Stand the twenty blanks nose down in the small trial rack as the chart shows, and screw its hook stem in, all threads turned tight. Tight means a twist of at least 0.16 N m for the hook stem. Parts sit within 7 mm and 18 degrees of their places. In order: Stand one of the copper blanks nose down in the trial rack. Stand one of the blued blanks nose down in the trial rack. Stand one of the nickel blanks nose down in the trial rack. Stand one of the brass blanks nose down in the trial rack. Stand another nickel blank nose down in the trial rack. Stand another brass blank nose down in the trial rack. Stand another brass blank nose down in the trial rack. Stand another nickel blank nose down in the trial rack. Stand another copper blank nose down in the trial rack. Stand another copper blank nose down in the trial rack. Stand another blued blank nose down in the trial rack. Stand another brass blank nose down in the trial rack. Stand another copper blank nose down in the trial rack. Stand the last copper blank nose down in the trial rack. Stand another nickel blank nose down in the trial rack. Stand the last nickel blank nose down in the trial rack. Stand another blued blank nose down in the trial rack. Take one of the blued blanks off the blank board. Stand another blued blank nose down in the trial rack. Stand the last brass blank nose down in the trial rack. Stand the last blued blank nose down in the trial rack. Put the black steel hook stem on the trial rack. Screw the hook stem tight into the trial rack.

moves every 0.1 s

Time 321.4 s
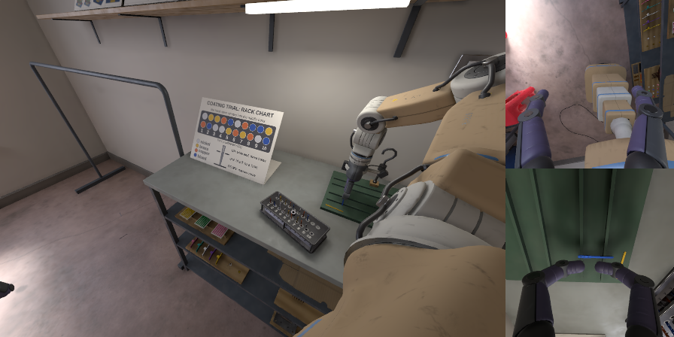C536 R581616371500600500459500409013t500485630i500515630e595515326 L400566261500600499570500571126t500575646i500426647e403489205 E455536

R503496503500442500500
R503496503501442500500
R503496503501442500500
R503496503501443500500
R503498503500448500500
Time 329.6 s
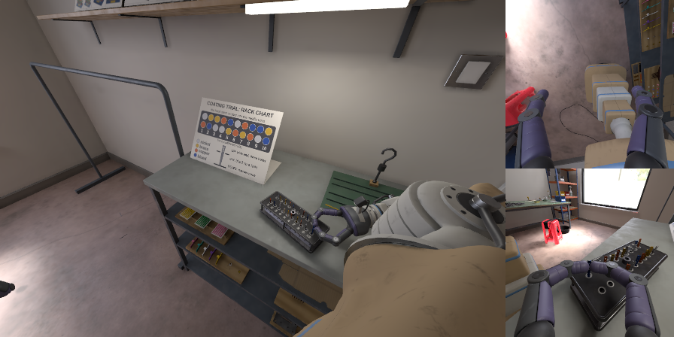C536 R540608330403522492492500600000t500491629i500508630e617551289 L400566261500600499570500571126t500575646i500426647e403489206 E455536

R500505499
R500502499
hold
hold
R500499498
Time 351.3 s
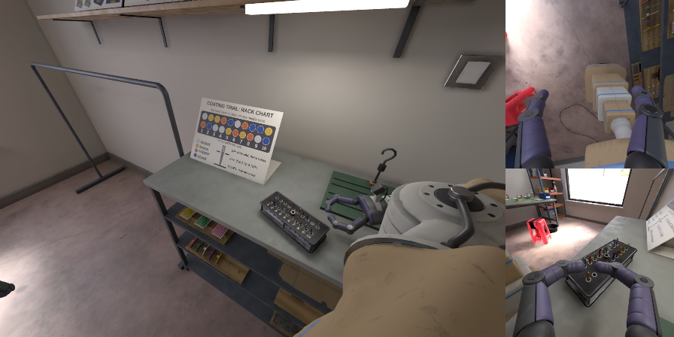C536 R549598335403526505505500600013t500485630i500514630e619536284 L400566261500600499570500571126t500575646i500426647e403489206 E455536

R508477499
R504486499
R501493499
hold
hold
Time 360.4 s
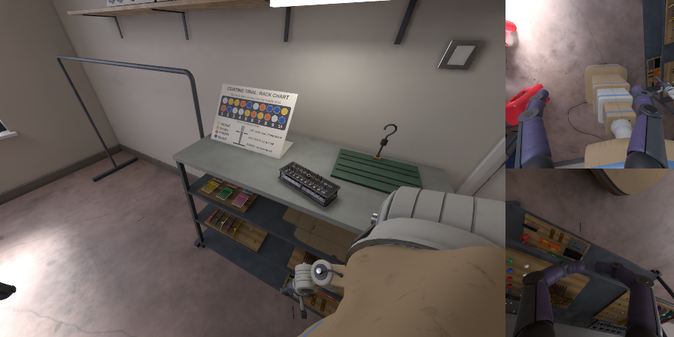C536 R540709324501599515400500507013t500485630i500514630e580603290 L401567261500600500570500571126t500575646i500426647e403489206 E455536

R500523499e497522502 L500524499e495525503
R500524499e496522502 L500525499e495526503
R501522499e497522501 L500523498e496524502
R501521499e498522501 L500522498e496524502
R500519499e499521501 L500519499e497522502
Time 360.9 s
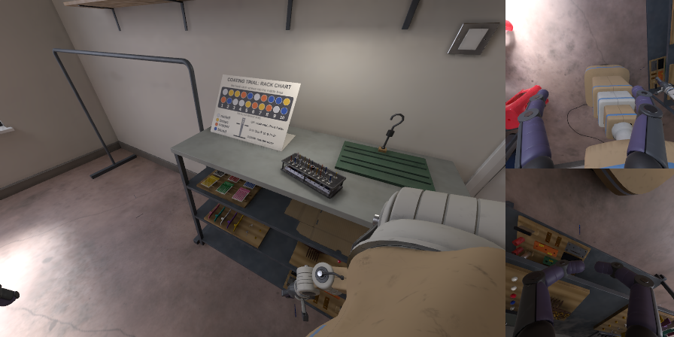C536 R541711323501599515400500507013t500485630i500514630e581603289 L402569260500600499570500571126t500575646i500426647e402490205 E455536

R500520499e499521502 L500520499e497523502
R500519499e499520502 L500519498e497522502
R501518499e499520501 L500519498e498522502
R500519499e499521501 L501520499e497522502
R500519499e499521501 L501519499e497522503
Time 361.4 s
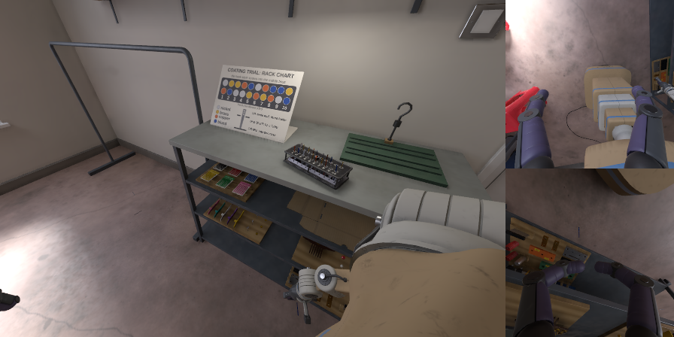C536 R543711321501599515400500507013t500485630i500514630e582603288 L403569258500600499570500571126t500575646i500426647e401491204 E455536

R500518500e499520501 L500518499e498521502
R501519500500501499500e499520502 L500520498e497522502
R500519499e499521502 L500520498e496523503
R500518499500500500500e500520501 L500519499500500499500e497522503
R500520499e499521501 L500521499e496523503
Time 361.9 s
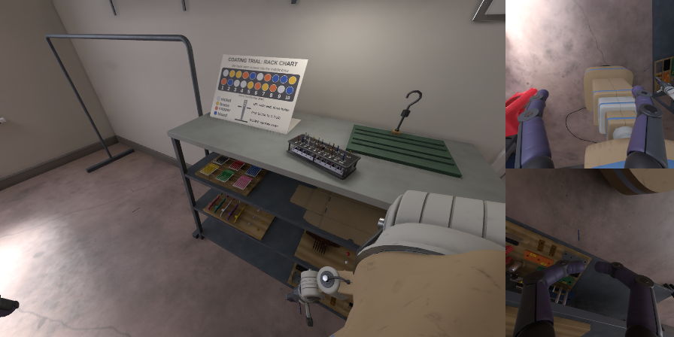C536 R545711319502599515400501508013t500485630i500514630e584602287 L405568257501600499570500571126t500575646i500426647e401491203 E455536

R501520499e499521501 L500521499e496524503
R501519499e500521501 L500520499e496523503
R501519500e500520501 L501519498e497523503
R500520500e498521501 L501520498e496523503
R500520499e498521501 L500520499e496523503
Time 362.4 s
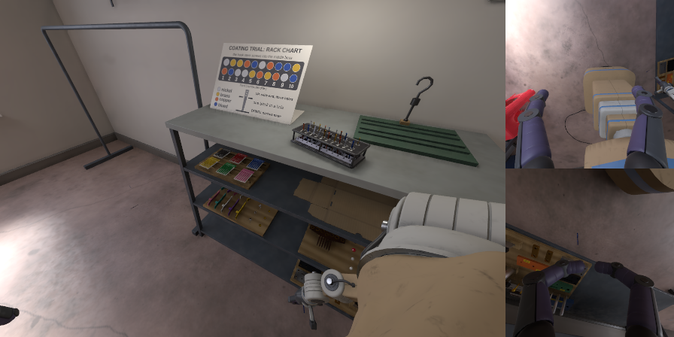C536 R547711317502599515400501508013t500485630i500514630e585601285 L407568254501600499570500571126t500575646i500426647e400492201 E455536

R500519499e499520501 L500519499e496523503
R500518499e500520502 L500519499e496523503
R500520500e499521502 L500521499e495524504
R500519500e499520502 L500520499e496523503
R500520499e498521501 L500520498e495523503
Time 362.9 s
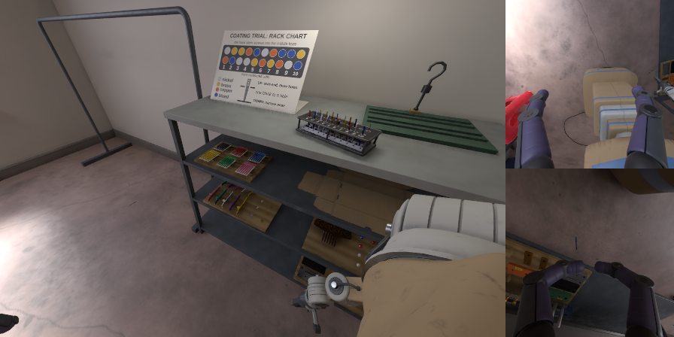C536 R549710315502599515400501508013t500485630i500514630e588601284 L409568252501600499570500571126t500575646i500426647e400493199 E455536

R500519499e499520501 L500519498e496522503
R500519500500500500500e499520502 L501519499e497521503
R501520500e499521502 L501520499e497522504
R501520500e499521501 L500520499e496523503
R500520500e499521501 L500521499e496523503
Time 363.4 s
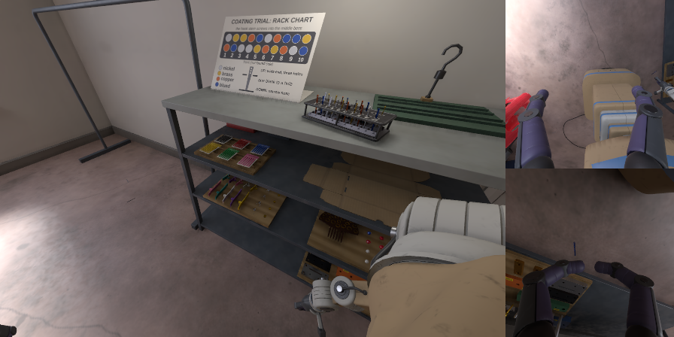C536 R552710312502599515400501508013t500485630i500514630e590600281 L412567250501600499570500571126t500575646i500426647e401493197 E455536

R499520500e498521502 L500521499e496522503
R500520500e498521502 L500521499e496522503
R500519500e499520502 L501519499e496521503
R500517500e500519502 L501517499e497520503
R500519499e499520502 L500519498e496522503
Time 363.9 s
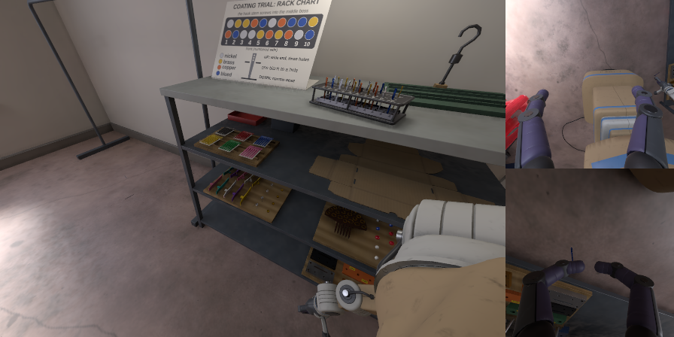C536 R555709309502599515400501508013t500485630i500514630e593598279 L415567247501600499570500571126t500575646i500426647e401492195 E455536

R500520500e498520502 L500520498e495522503
R499519500e498520502 L500519499e496521503
R499516501e500519501 L501516499e498519503
R499513501e503517501 L501513499e499518502
R499510501e502513501 L500509499e499514502
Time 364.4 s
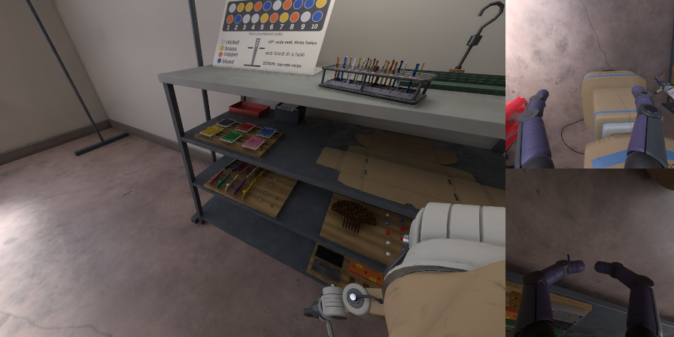C536 R558707306502599515400501508013t500485630i500514630e596597277 L418564244501600499570500571126t500575646i500426647e403491192 E455536

R499506501e500508501 L500506499500500501500e499509502
R500502501501500501500e499504501 L501503498
R500501500
L500500499
hold
hold
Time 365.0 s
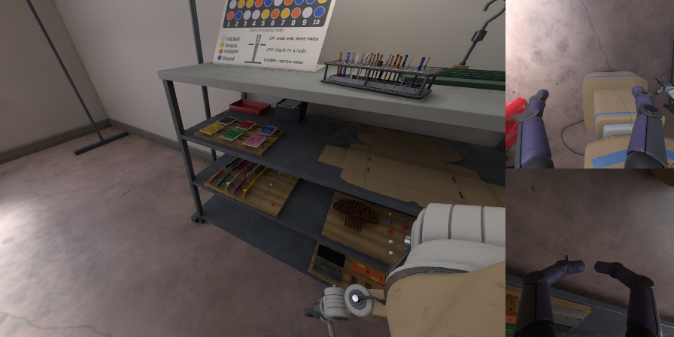C536 R558706306501599516400500508013t500485630i500514630e597597277 L419564243500600499570500571126t500575646i500426647e403491192 E455536

R503501502
R507504505
R512509509
R517512511
R520514513499500500500
